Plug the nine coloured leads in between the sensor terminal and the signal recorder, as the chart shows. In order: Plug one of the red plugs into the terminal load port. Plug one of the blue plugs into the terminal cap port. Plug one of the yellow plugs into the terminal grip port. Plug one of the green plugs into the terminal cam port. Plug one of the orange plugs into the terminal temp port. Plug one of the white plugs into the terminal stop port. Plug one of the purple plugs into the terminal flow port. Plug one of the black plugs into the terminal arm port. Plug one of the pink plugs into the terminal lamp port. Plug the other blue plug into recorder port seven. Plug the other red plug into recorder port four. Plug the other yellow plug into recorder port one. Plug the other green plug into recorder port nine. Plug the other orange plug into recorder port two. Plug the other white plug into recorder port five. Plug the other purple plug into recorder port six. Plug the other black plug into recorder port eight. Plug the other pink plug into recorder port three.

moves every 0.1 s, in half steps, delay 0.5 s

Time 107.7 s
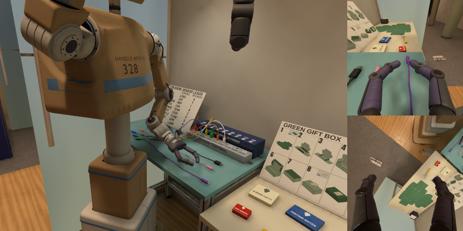C517 R524498320500600500527500596126t500426646i500574647e473435354 L528618449565530430427499431020t500518646i500482647e489561536

L517508480
L526512471500500498500
L529516468
L529518468
L524520471502498500500
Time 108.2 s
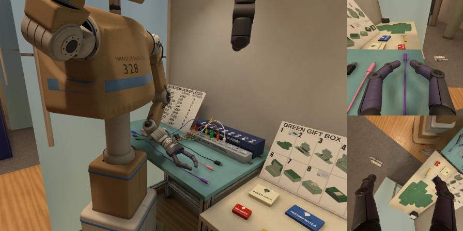C517 R524498320500600500527500596126t500426646i500574647e472435354 L528620447566530431428499431020t500518646i500482647e488562534

L517522482
L507522491
L503516496
L500508500
Lt500501500
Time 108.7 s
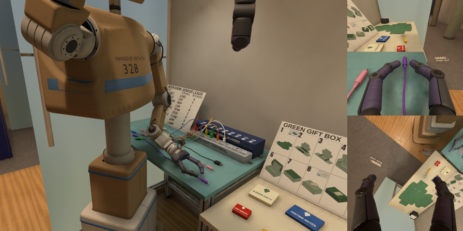C517 R524498320500600500527500596126t500426646i500574647e472435354 L536625439567529432428500430020t500518646i500482647e489565524

Li500499500
hold
hold
L497508504t500497501i500505500
L497510504
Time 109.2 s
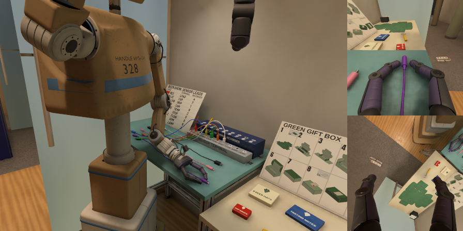C517 R524498320500600500527500596126t500426646i500574647e472435354 L537628437567529432429500430020t500518645i500482647e488566520

Lt500496501
Lt500494500i500507499
Lt500494499i500507499
L501508504t500493499i500507499
L501492504t500493499i500506499
L501472504t500495498i500506498e521492523
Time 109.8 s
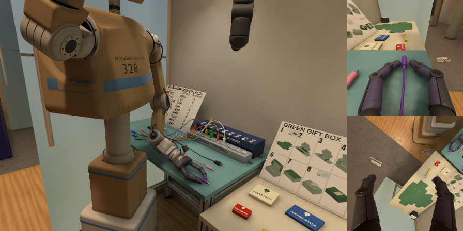C517 R523498320500600500527500596126t500426646i500574647e473435354 L537628437567528431429500430017t500517647i500483647e488566519

L505446507t500489494i500516492e532484541
L508432515502506500500t500486493i500522489e546474561
L520426531507526505500t500485493i500524488
L532422545514548512500t500483492i500525487
L539426552522558515500t500482491i500528485
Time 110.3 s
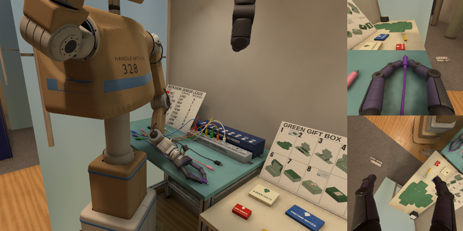C517 R524498320500600500527500596126t500426646i500574647e473435354 L538626437567529432429500430009t500513647i500487647e490565522

L541432554528562514500
L535440552533562513500
L533444549537560511500i500527485
L535446550541558508500e572390492
L537450550546556503500
